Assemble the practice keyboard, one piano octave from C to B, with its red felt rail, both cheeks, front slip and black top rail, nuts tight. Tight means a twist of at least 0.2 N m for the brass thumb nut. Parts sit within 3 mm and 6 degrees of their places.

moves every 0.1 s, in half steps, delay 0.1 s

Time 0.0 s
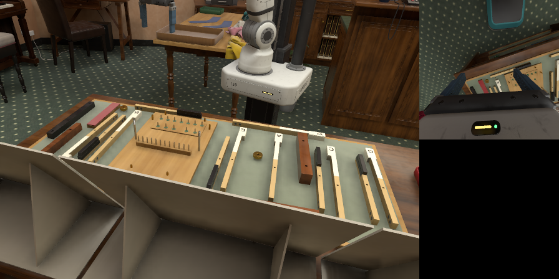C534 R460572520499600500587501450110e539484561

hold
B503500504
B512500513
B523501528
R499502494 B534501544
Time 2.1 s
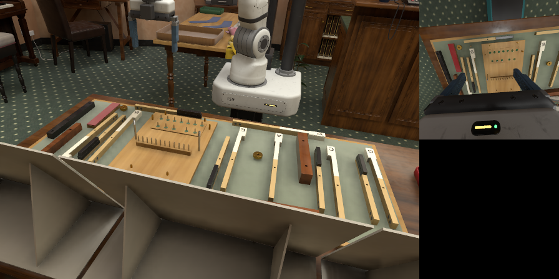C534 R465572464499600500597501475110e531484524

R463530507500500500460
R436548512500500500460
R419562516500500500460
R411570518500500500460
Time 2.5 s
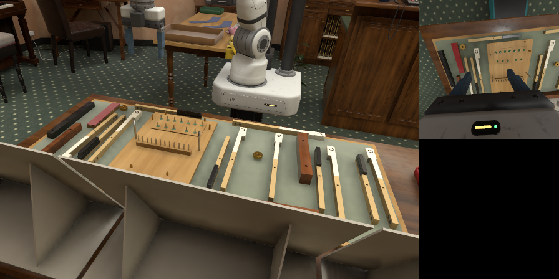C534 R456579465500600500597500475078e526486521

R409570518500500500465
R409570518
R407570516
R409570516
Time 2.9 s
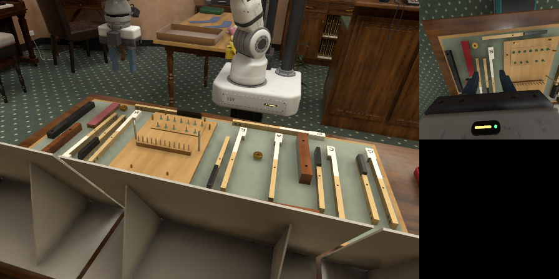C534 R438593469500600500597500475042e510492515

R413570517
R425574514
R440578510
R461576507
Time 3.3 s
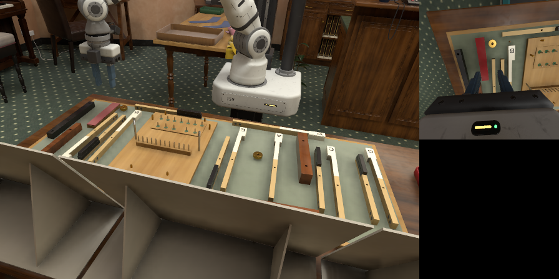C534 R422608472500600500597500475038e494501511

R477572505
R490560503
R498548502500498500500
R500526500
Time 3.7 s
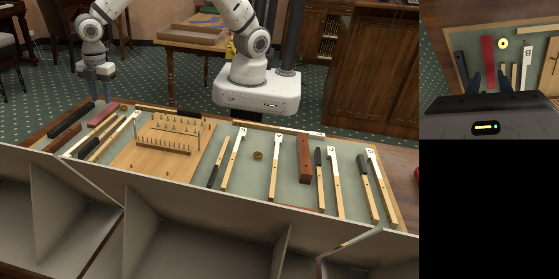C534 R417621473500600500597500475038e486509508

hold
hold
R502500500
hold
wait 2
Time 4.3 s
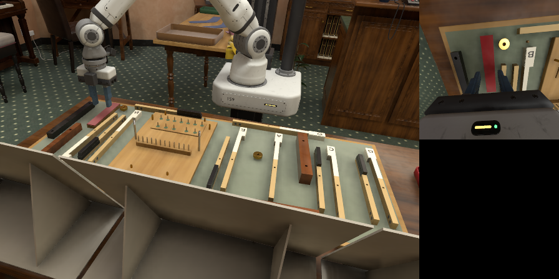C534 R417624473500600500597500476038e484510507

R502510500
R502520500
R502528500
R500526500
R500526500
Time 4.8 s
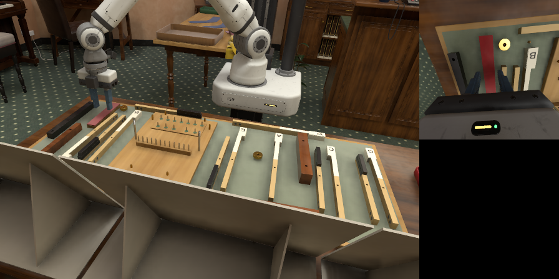C534 R418628473500600500597500476038e483512506

R500526500
R500526500
R500522500
R500512500
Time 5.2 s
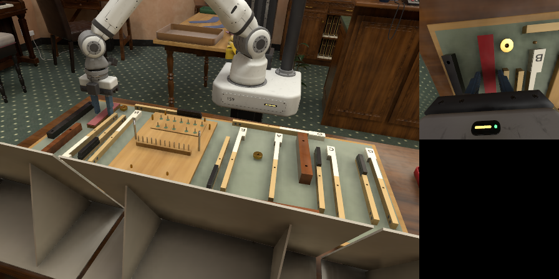C534 R418633473500600500597500476038e481514505

hold
hold
R500500502500500500462
hold
hold
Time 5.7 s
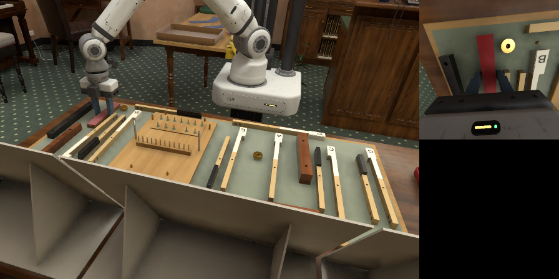C534 R418635473500600500597500476038e480515505

hold
hold
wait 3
R500476500
R502450498
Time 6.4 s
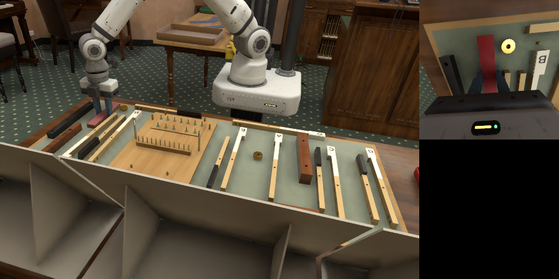C534 R418635473500600500597500476029e480515505

R505422495500496502500
R510412485500492500500
R523414467500480500500
R537428446500468500500
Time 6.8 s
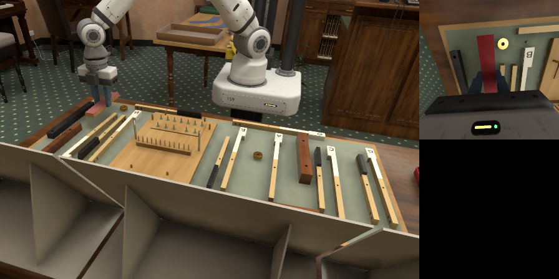C534 R419622472500600500598500478029e486509507

R552454426500456500500
R558476413500448498500
R563492405500442498500
R565496404500442500500
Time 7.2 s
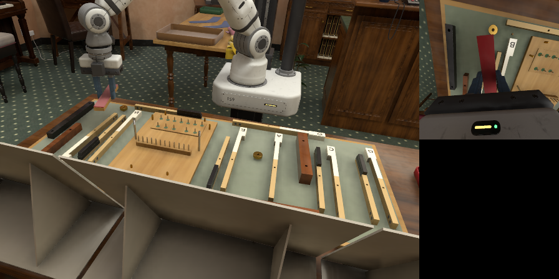C534 R426611461500600500600500501029e494504503

R565498404498442500500
R565500404498442500500
R565502404498442500500
R565500402500442500500
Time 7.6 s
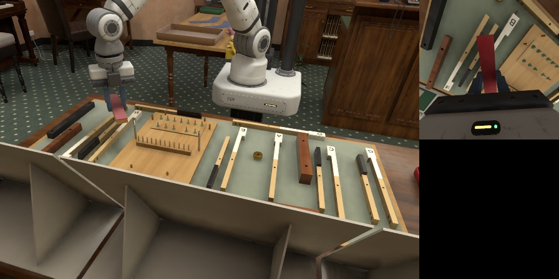C534 R439610441500600500591500541029e500505494

R565498404500442500500
R565500404500442500500
R565500406498442500500
R563506407498444498500
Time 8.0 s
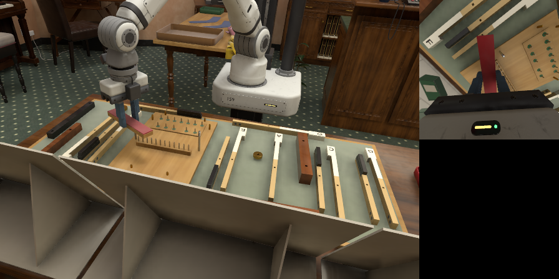C534 R453611422499600501567500574029e505509485

R555520417498450498500
R548538430500458500500
R533554452500470500500
R520562470498482500500
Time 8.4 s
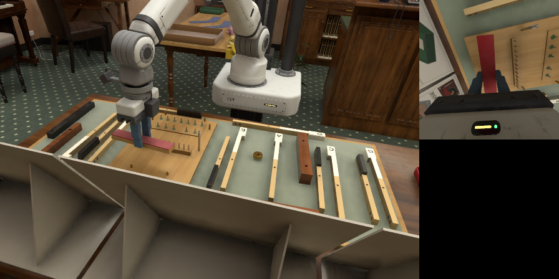C534 R466615402500600501533500595029e508515475

R508560487498492500500
R503548496
R500526500
R500508502
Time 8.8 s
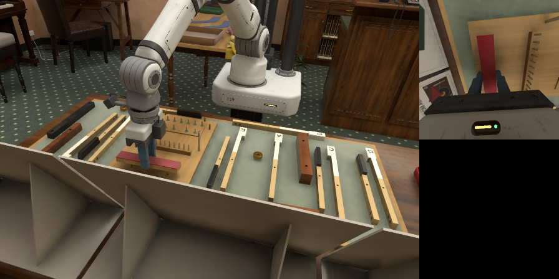C534 R469626398500600500524500597029e508521469

R500500502
hold
hold
hold
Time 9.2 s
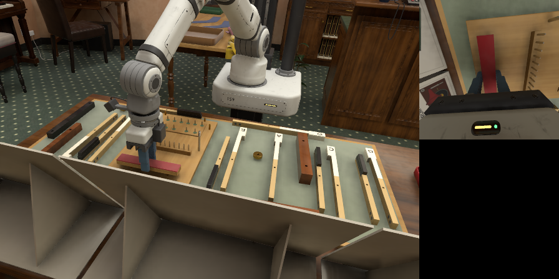C534 R468628398500600500524500597029e508522469

hold
R500500500
R500504498
R501506496
R500508498
R500510500
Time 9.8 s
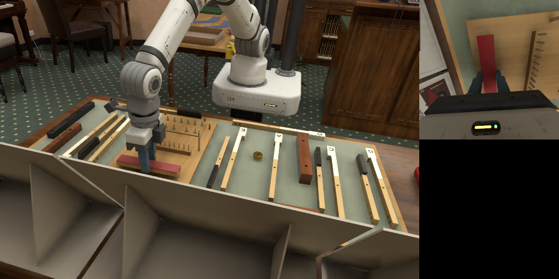C534 R468628398500600500525500597029e507522468

R500510502
R500510500
R500508500
R500506500
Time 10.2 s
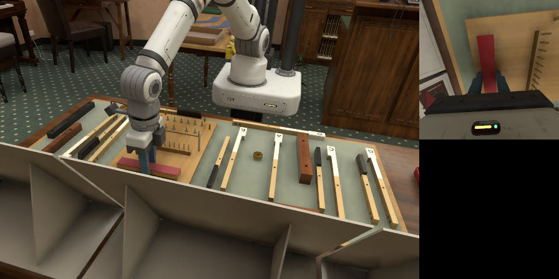C534 R468630398500600500525500597029e507523468

R500504500
hold
hold
R500502500500500500515
R500502500500500500506
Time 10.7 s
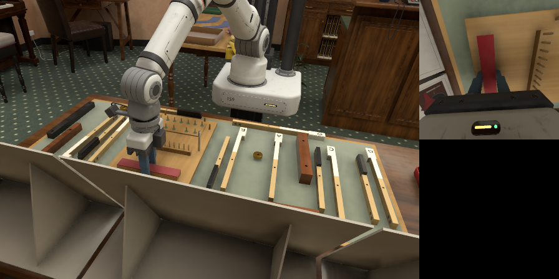C534 R468631398499600500525500597029e507524467

hold
hold
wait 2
R502476500
R506452499500506500507
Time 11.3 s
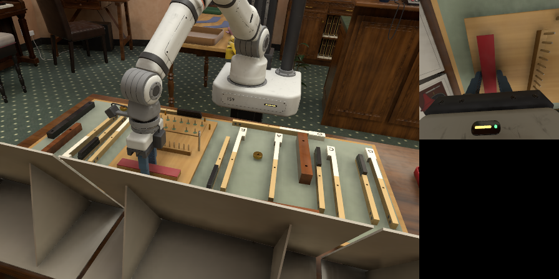C534 R468632398499600500525500597035e507524467

R519434490498524500500
R536436485500544500500
R549454478500558500500
R555474477500564500500
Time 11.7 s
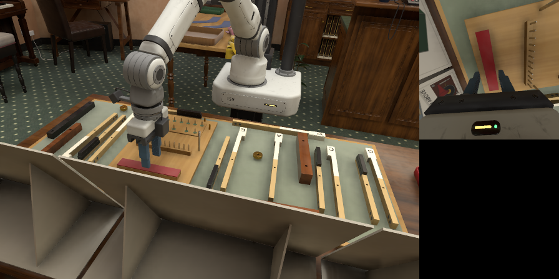C534 R471622397499600499535501594042e510519470

R555490477500568500500
R556496475500568500500
R556500475500568500500
R555502477500568500500
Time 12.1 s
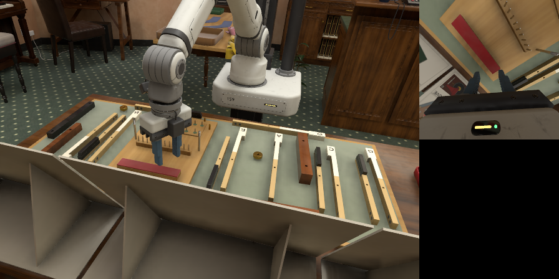C534 R483617391499600500576501565042e516517469

R555502477500568498500
R555500477500568498500
R556498475500568500500
R556498475500568500500
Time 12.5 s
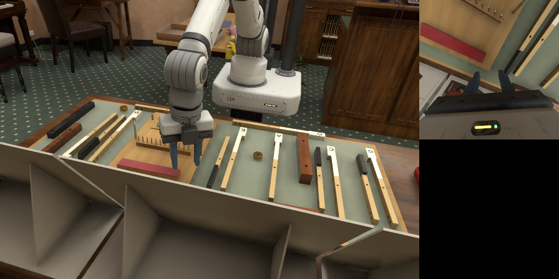C534 R494617387500600500597500523042e522518466

R556500475500568500500
R556500475500568500500
R555500477500568500500
R557498477500568500500
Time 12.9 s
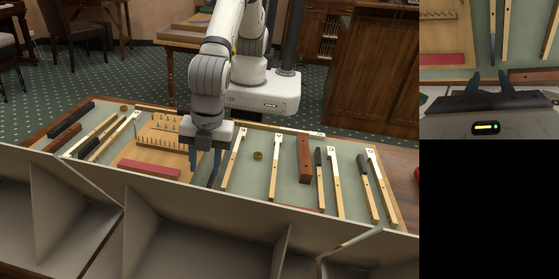C534 R506617381499600500597501476042e527519463

R555500477498568500500
R556500475498568500500
R556500475500568500500
R556498475500568500500
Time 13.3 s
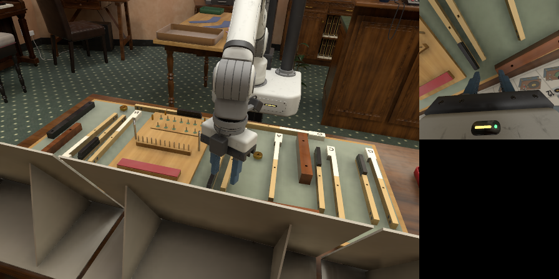C534 R517617377499600500575500434042e532521461

R555500477500568498500
R555500477500568498500
R556500475500568500500
R556500475500568500500
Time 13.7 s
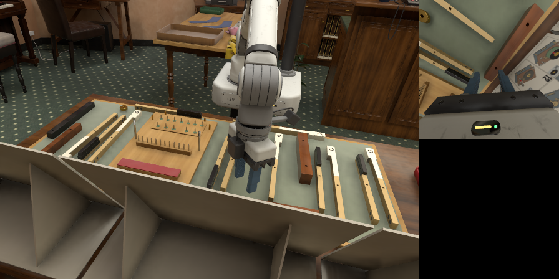C534 R528617372500600500537500407042e537524458

R555502477500568500500
R551506479500562500500
R537516483500544500500
R521528491498526500500
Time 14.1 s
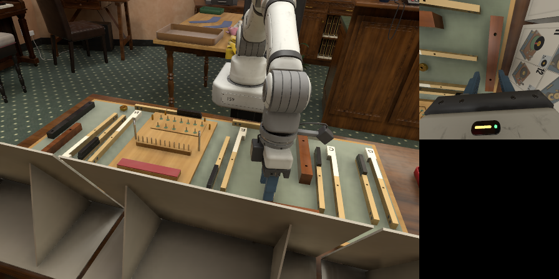C534 R539618367500600500492500400042e543528455

R506522497498512500500
R502510500
hold
hold
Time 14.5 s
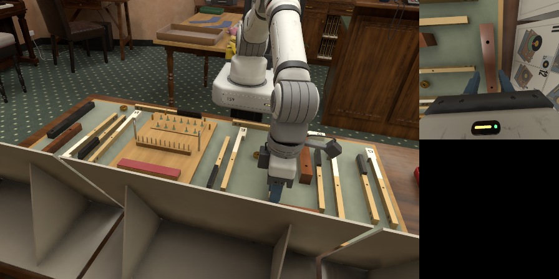C534 R542622366500600500479500402042e544530453

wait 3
R500514498
R501528496
R501536496
R500532498
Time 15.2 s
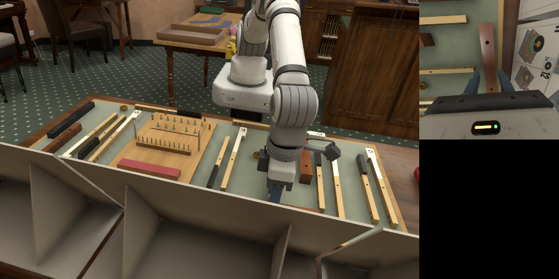C534 R542625365500600500480500402042e544532452

R500528500
R500524500
R500514500
hold
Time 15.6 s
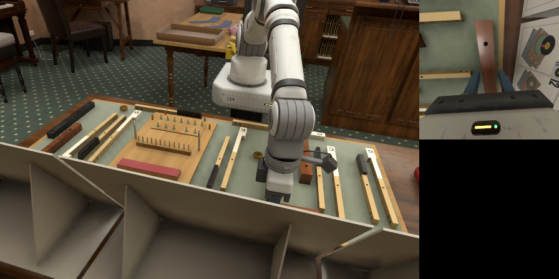C534 R542631365500600500480500402042e544534451

hold
R500500500500500500460
R500500500500500500460
R500500500500500500460
hold
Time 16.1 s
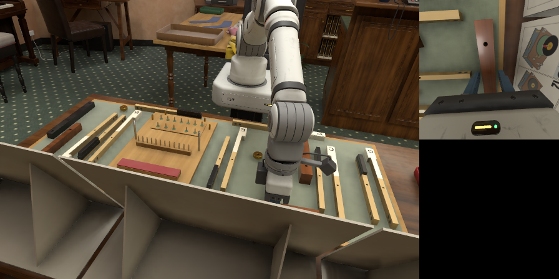C534 R542631365500600500480500402037e544535450

R500500502500500500467
hold
hold
hold
hold
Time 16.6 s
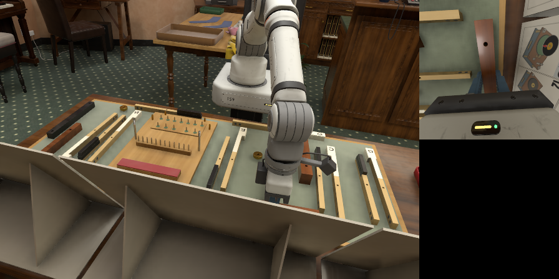C534 R542631365500600500480500402028e544535450

hold
R500478500
R500454500
R498426500
R497414506500496500500
R489410519500488500500
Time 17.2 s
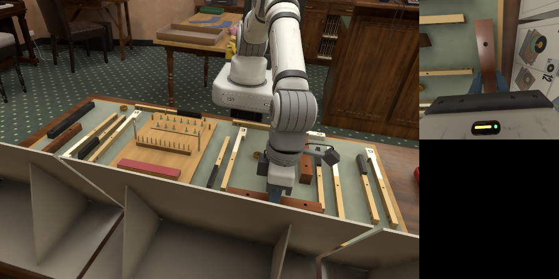C534 R542624365500600500480500402028e544531452

R483414534500480500500
R470430557500466500500
R460450575502454500500
R452474590502446500500
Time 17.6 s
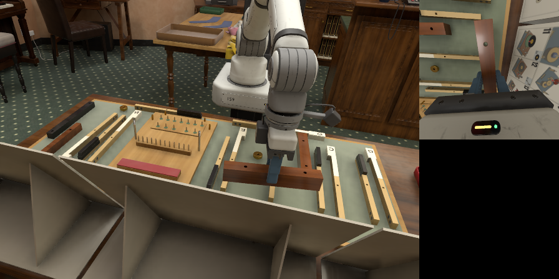C534 R539607371500600499493499400028e543520460

R449490596500442500500
R449498598500440500500
R446498600500440500500
R446498600502440500500
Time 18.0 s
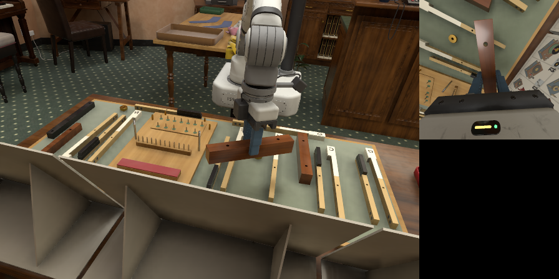C534 R529604390500600499533499405028e539506474

R448498600502440500500
R449498598502440500500
R447498598500440500500
R447498598500440500500
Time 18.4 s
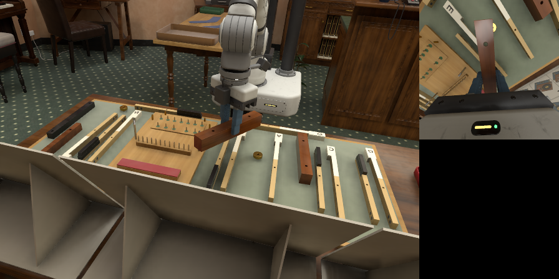C534 R518604410500600500568500427028e535497488

R449500596500440502500
R451506592502442502500
R457512583502448502500
R471524555502466500500
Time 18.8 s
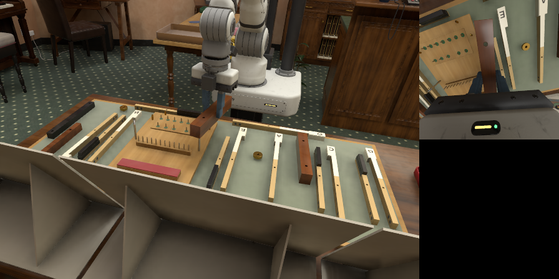C534 R507605429500600499592500461028e533491500

R487532524
R497526504
R500510498500500500500
hold
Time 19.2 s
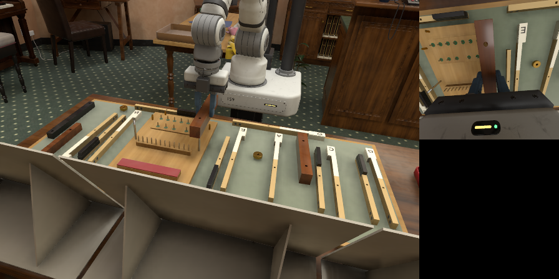C534 R503610436500600500597500475028e531491502

hold
hold
hold
hold
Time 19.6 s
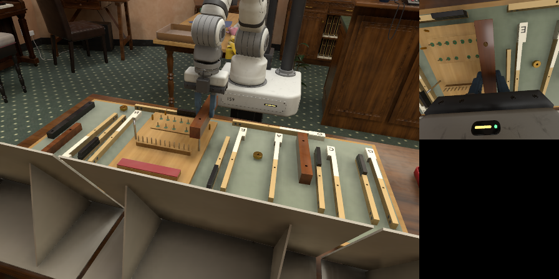C534 R503610436500600500597500475028e531491502

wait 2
R500500500
R500504498
R500508498498498500500
R500510498
R500510502496500497500
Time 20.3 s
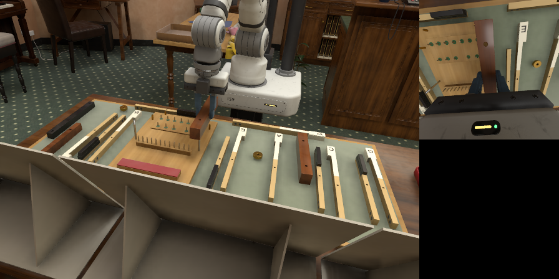C534 R503611436500600499597500476028e531491501

R500510502496500497500
R498510502494500497500
R500510502496500497500
R500510502
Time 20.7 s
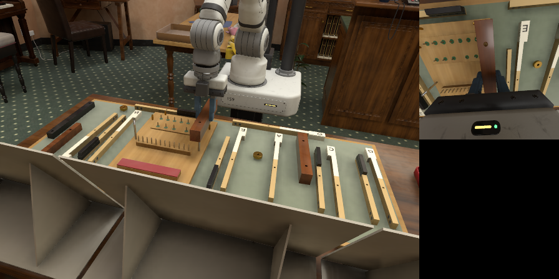C534 R503613436501600497597498476028e530491501

R500510500
R500510500
R500510500
R500510500502500500500
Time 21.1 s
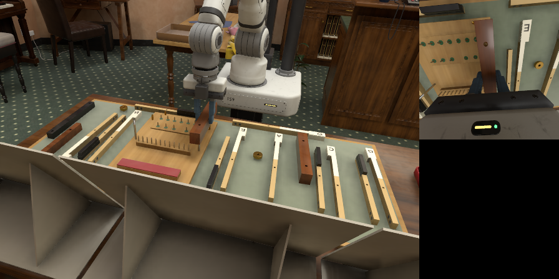C534 R503616436502600496597497476028e529492499

R500510500504500503500
R500508498505500505500
R500508498
R502508500504500503500
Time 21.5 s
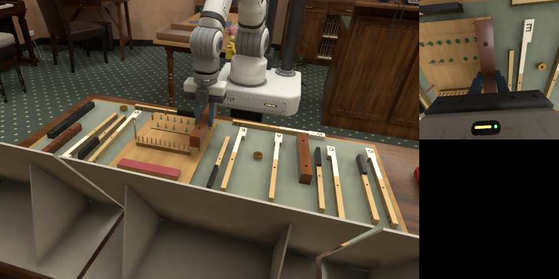C534 R503618436500600498597499476028e529493497

R500510500
R500510500
R500510500
R500510502
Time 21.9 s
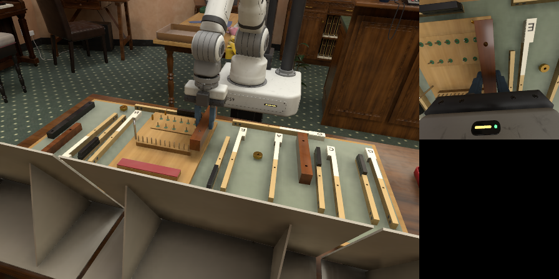C534 R503620436499600500597501476028e528494495

R500510500
R500510500
R500510500
R500510500
